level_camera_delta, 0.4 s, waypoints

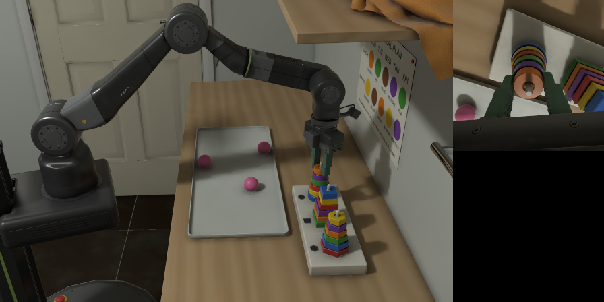R 232 693 1104, 0 100 0, 44 0 -90, 34. Base. Camera 1619, -1 50 87, 100 3 0

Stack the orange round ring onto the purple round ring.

R500500500500500500516 B500500500
